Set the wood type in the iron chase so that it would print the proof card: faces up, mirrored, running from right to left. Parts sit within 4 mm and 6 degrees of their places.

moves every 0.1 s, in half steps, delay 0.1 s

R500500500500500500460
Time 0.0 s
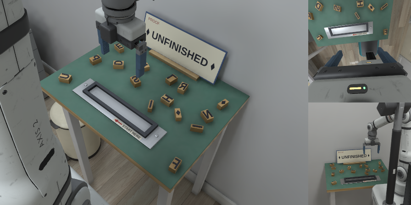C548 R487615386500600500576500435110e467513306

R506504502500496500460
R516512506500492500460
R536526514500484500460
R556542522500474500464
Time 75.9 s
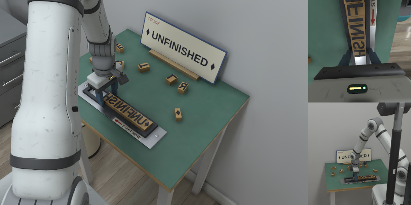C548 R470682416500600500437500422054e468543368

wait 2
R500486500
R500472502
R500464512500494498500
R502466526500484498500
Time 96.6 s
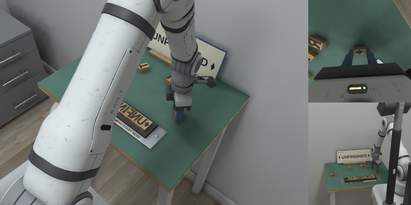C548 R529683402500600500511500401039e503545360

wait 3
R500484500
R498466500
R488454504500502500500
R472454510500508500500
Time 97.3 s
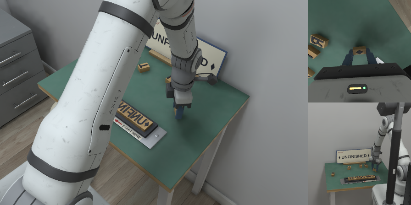C548 R529678402500600500511500401039e502543358

R446466520500516500500
R422480527500524500500
R398492535500532502500
R382496541500536502500
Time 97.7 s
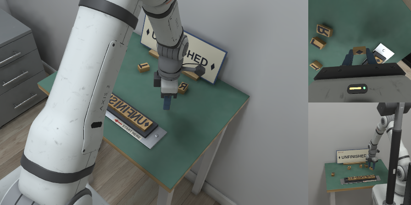C548 R517673406501600500498500400039e495539357

R374498545500538500500
R372500545500540500500
R372500545502540502500
R374500545502540502500
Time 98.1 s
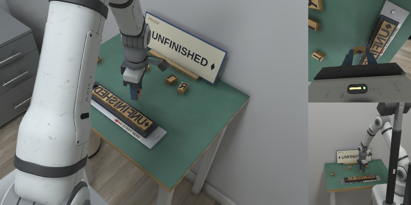C548 R491672415501600499471500404039e481539361

R374500543500540502500
R376500543500538502500
R392502537500534502500
R414504531502528500500
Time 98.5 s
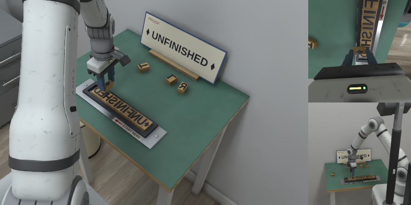C548 R466672424500600500447500415039e467541366

R442508522502518500500
R464512514500510500500
R484520504500506502500
R496522502
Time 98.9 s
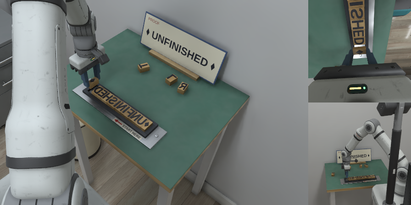C548 R456674428501600500437500422039e460544369

R502516500
R502508500
R500504500
hold
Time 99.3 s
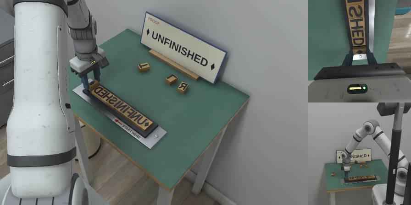C548 R455677428500600500436500423039e459546370

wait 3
R502500498
R506504496500498500500
R506510496
R502514498
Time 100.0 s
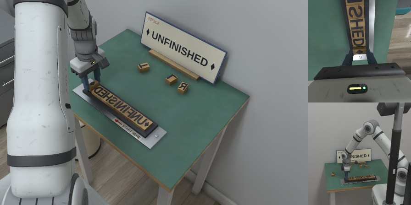C548 R456678428500600500437500423039e460546371

R498514498
R498514500
R500510500
hold
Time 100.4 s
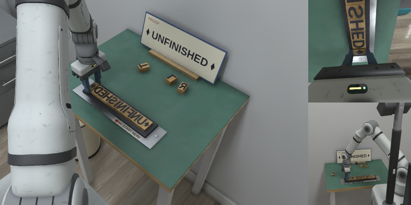C548 R456681428500600500437500422039e460548372

R500502500
hold
hold
R500500500500500500515
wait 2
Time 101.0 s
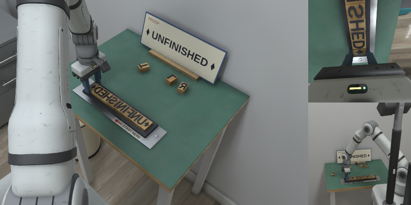C548 R456681428500600500437500422039e460548372

hold
hold
hold
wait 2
R500486498
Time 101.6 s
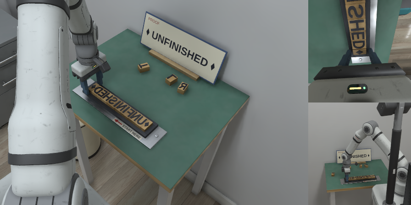C548 R456681428500600500437500422054e460548372

R500472498
R502466500
R506470500
R516466502
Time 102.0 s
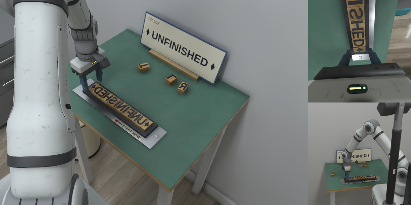C548 R456676428500600500437500422054e460546370

R528458502
R544450502
R560448504
R576448509
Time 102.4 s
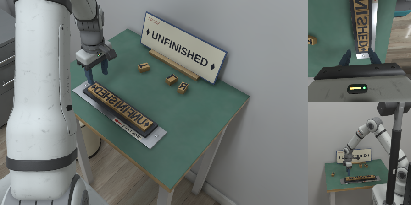C548 R463668428500600500437500422054e463541366

R584450509
R580458509
R568468505
R548480504
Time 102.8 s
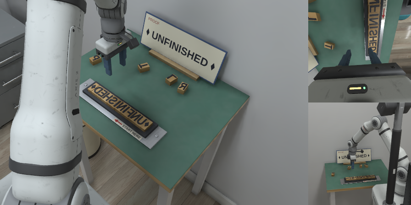C548 R479659430499600500437500422054e471537362

R532486502
R514494500
hold
hold
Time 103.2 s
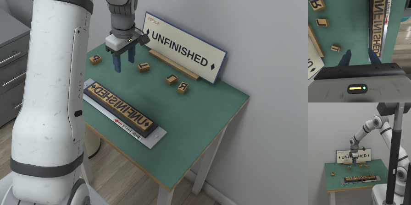C548 R484656430499600500437500422054e474537361

hold
R500500500
hold
hold
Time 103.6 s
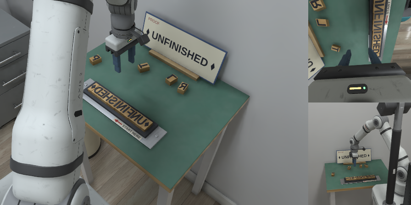C548 R484656430500600500437500422054e474537361

R500500500
hold
hold
hold
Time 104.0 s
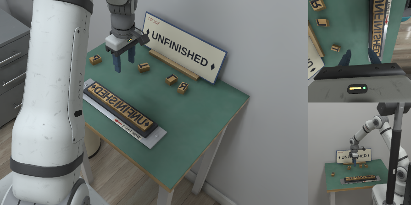C548 R484656430500600500437500422054e474537361

done
